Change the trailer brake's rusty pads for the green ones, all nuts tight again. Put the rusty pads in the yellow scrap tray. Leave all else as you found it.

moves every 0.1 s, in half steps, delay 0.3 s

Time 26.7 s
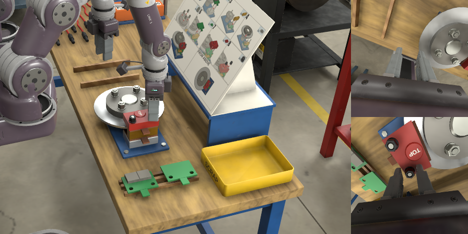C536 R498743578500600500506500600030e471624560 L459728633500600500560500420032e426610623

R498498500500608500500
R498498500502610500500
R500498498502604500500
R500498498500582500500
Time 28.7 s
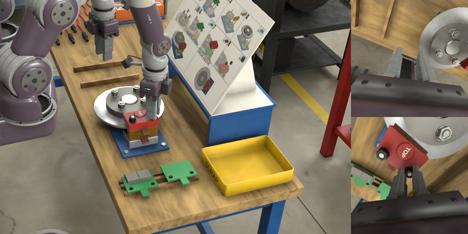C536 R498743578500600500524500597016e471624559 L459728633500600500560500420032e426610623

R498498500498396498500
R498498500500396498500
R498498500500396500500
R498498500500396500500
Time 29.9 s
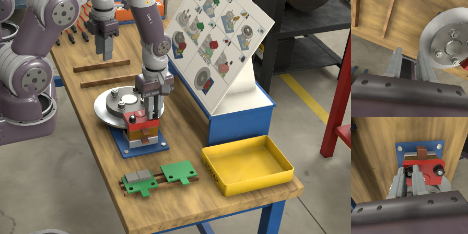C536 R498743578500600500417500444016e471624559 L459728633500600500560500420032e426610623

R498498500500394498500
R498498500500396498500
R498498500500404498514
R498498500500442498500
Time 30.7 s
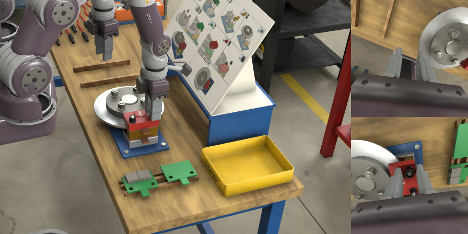C536 R498743578500600500538500407030e471624560 L459728633500600500560500420032e426610623

R498498500500610500500
R498498500500608500500
R498498500500608500500
R498500498500608500500
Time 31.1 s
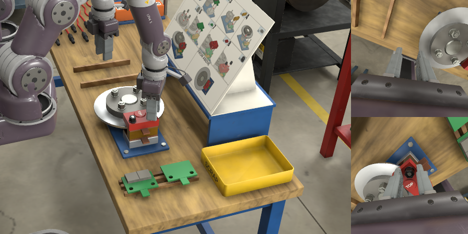C536 R498743578500600501473501404030e471623559 L459728633500600500560500420032e426610623

R498500498500608500500
R498498500502608502500
R498498500502608502500
R498498498500608500500
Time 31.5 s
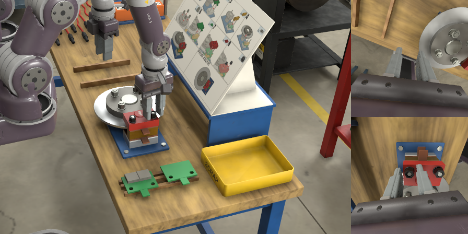C536 R498743578500600500415501447030e471624559 L459728633500600500560500420032e426610623

R498498498500608500500
R498500500500608500500
R498500500500610500500
R498498500502610500500
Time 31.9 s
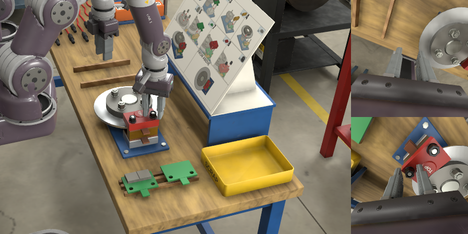C536 R498743578500600500407500537030e471624559 L459728633500600500560500420032e426610623

R500498500502608500500
R498498498502606502500
R498498500500606502500
R498498500500608500500
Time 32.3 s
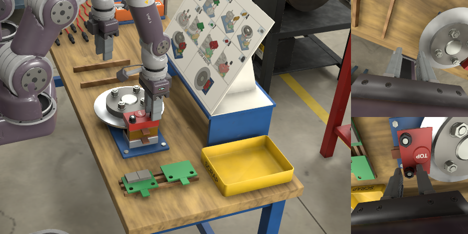C536 R498743578501600500466500594030e471624559 L459728633500600500560500420032e426610623

R498498500500608500500
R498498500502610500500
R500498500502610500500
R498498498500608500500
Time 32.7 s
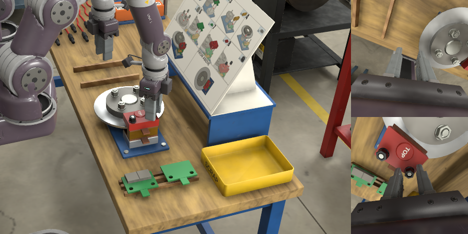C536 R498743578500600500546500589030e471624559 L459728633500600500560500420032e426610623

R498498498500604500500
R498500500500582500500
R498500500500556500470
R498498500500530500500
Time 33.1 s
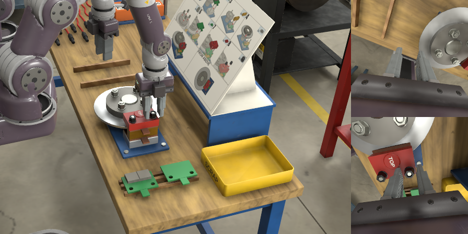C536 R498743578500600500594500535030e471624559 L459728633500600500560500420032e426610623

R498498498500510500500
R498498498500502500500
hold
hold
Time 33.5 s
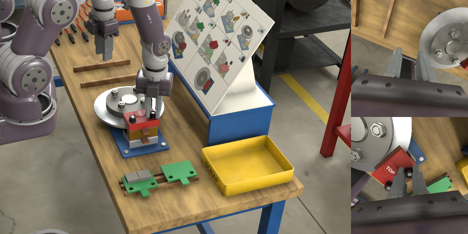C536 R498743578500600500599500489017e471624559 L459728633500600500560500420032e426610623

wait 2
R498498498500456500500
R498498498500410500500
R498498498500396498500
R498498498500396498500
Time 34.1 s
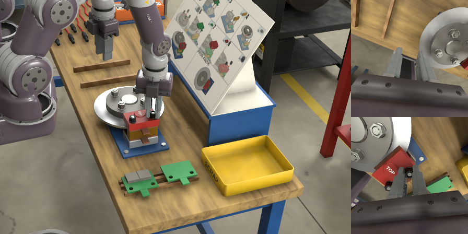C536 R498743578500600500600500493016e471624559 L459728633500600500560500420032e426610623

R498498498500396500500
R500498498498396500500
R500498498498396498500
R500498498500396498500
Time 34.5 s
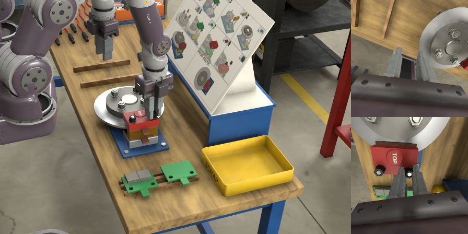C536 R498743578500600501575500566016e471624559 L459728633500600500560500420032e426610623

R500498498500396500500
R500498500500396498500
R500498500500396498500
R500498500500396498500
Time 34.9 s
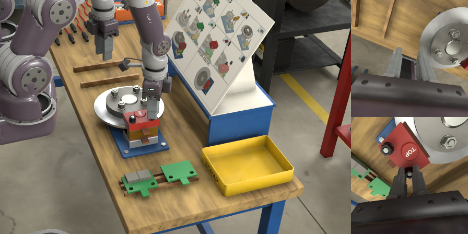C536 R498743578500600500504500600016e471624559 L459728633500600500560500420032e426610623

R500498500500396498500
R500498500500394498500
R500498500500394498500
R500498500500396498500
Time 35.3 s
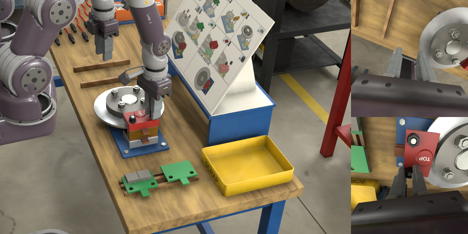C536 R498743578500600500431500573016e471624559 L459728633500600500560500420032e426610623

R498498500500396498500
R498498500500396498500
R498498500500396498500
R498498500500396498500
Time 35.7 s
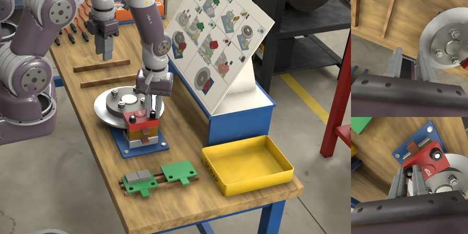C536 R498743578499600500400499501016e471624559 L459728633500600500560500420032e426610623

R498498500500396498500
R498498500500396498500
R498498500500396498500
R498498500500396498500
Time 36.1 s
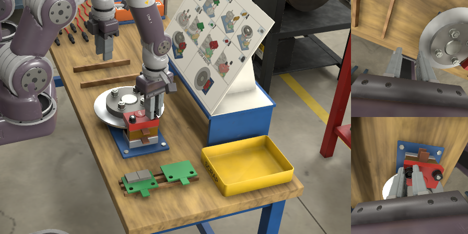C536 R498743578499600500430500428016e470624559 L459728633500600500560500420032e426610623

R498498500500394498500
R498498500500402498514
R498498500500442498500
R498498500500492500500
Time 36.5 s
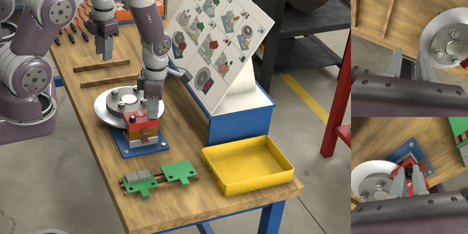C536 R498743578500600500503500400016e470624559 L459728633500600500560500420032e426610623

R498498498502546500500
R500498498502586500500
R498498500500602500500
R498498500500606500500
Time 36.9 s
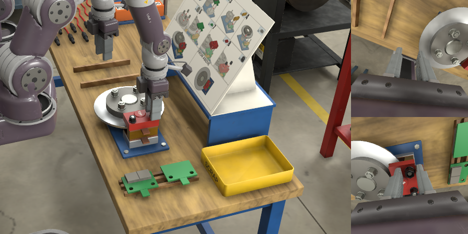C536 R498743578500600500531500405030e470624559 L459728633500600500560500420032e426610623

R498498500500604500500
R498498500500606500500
R498498500500606500500
R498498498500606500500
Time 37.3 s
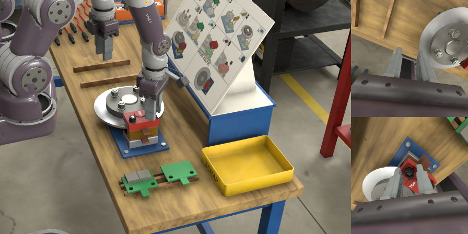C536 R498742578500600500455500411030e470624559 L459728633500600500560500420032e426610623

R498498498500606500500
R498500500502604500500
R498500500502604500500
R498498498500606502500
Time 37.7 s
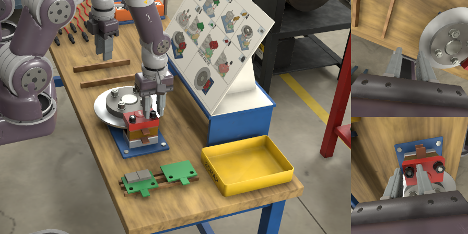C536 R498742578500600500404500471030e470624559 L459728633500600500560500420032e426610623

R498498498500604502500
R500498500500606500500
R498498500500606500500
R498498500502606500500
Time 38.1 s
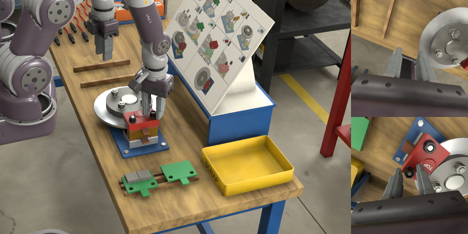C536 R498742578500600500413500549030e470624559 L459728633500600500560500420032e426610623

R498498500502604500500
R498498498500606500500
R498500498500606500500
R498500500502600500500e507498505 Le498500500
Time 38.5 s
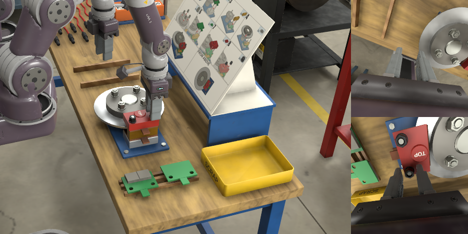C536 R498742578500600500476500597030e470624558 L459728633500600500560500420032e426610623

R498498500502570500500
R498498500500536500470
R498498500500516500500
R498498500500506500500
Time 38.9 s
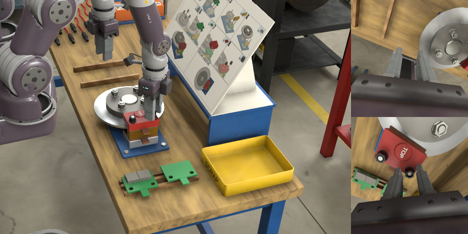C536 R498742578500600500550500587030e470624559 L459728633500600500560500420032e426610623

hold
hold
hold
hold
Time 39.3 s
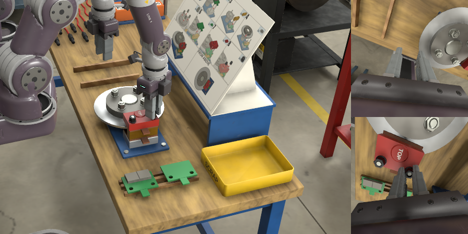C536 R498743578500600500560500580016e471624559 L459728633500600500560500420032e426610623

R498498500500458500500
R498498500500414500500
R498498500500402500500
R498498500500400498500
R498496500500400498500
R498496500500400500500
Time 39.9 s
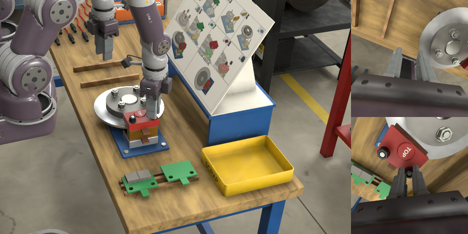C536 R498742578500600500522500598016e471624559 L459728633500600500560500420032e426610623

R498496500500400500500
R498496500500400498500
R498496500500400498500
R498496500498400498500
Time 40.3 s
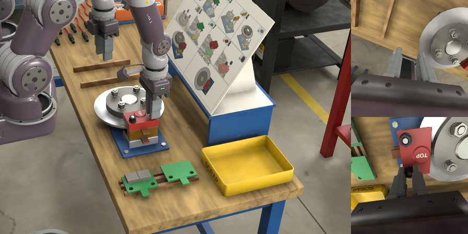C536 R498742578500600500448499585016e471624559 L459728633500600500560500420032e426610623

R498496500498400498500
R498496500500400498500
R498496500500400498500
R498494500500400498500
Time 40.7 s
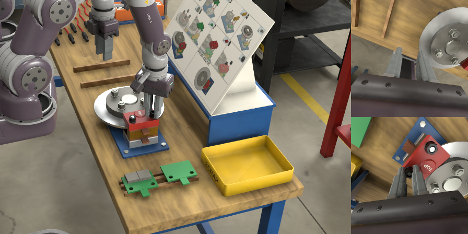C536 R498742578500600500403500525016e470624559 L459728633500600500560500420032e425610623

R498494500500400498500
R498494500500402498500
R498494500500400498500
R498494500500400498500
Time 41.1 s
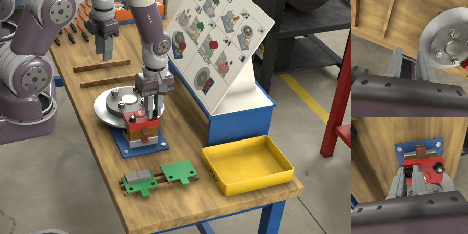C536 R498742578500600500413500450016e470624559 L459728633500600500560500420032e425610623

R498494500500400498500
R498498498500406500500
R500498498500442500500
hold
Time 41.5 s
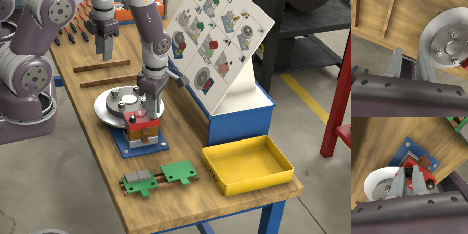C536 R498742578500600500472500404016e470623559 L459728633500600500560500420032e425610623

R498498500
hold
R498496500
R498486500
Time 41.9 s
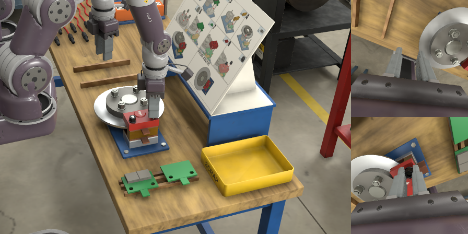C536 R498742578500600500507500400016e470623558 L459728633500600500560500420032e426610623

R498474498500504500500
R497468490500524500500
R497468481500550500500
R498474473500574500500
R499486465500592502500
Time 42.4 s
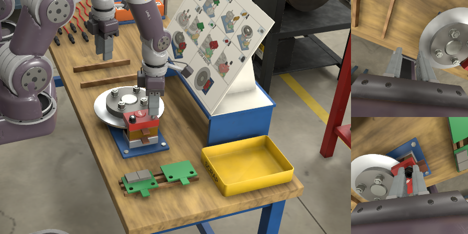C536 R498739578500600501506501400016e469621557 L459728633500600500560500420032e426610623

R498502459500600502500
R498516457500602502500
R498524459500600500500
R499528462498600500500
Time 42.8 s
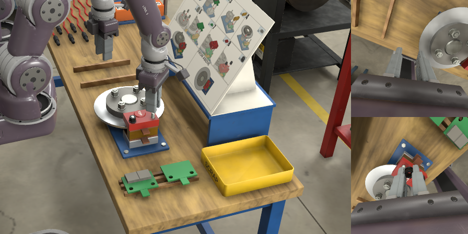C536 R497734573500600501454501411016e466617553 L459728633500600500560500420032e426610623

R499534465498602500500
R498536469500600500500
R498540473500602500500
R497542477500602500500
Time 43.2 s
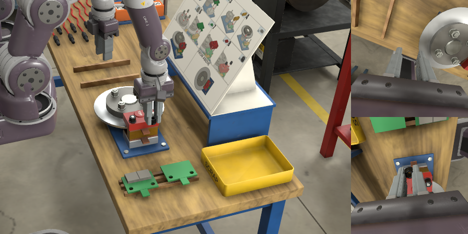C536 R497739564500600500405500470016e470619549 L459728633500600500560500420032e426610623

R498544484500602500500
R500544488500600498500
R497548492500588500500
R499550496502570500500
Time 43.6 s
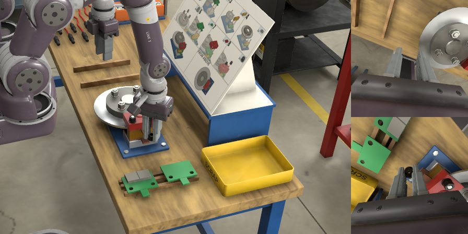C536 R497748558500600500411500546016e476625549 L459728633500600500560500420032e426610623

R498548498500540498500
R498544498
R498532500
R498518500
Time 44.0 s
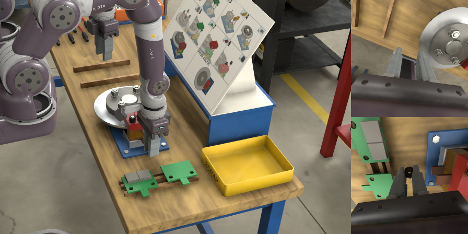C536 R497758556499600500454500589016e482634550 L459728633500600500560500420032e426610623

R498508500
R498502500500500500514
R498502500
hold
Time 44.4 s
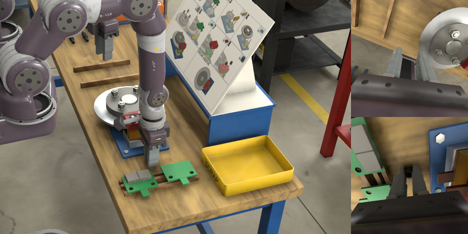C536 R497767556500600500464500593016e485641551 L459728633500600500560500420032e425610623

hold
hold
hold
R498486500
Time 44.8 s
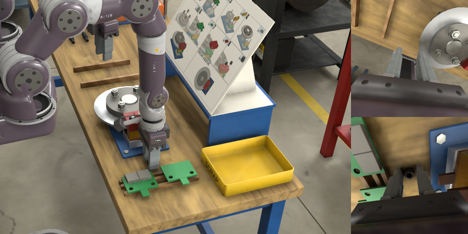C536 R497768556500600500464500593030e485642552 L459728633500600500560500420032e426610623

R498470500500502500500
R498450500502514500500
R496434499502530500500
R496428501500560500500
R495430503500588502500
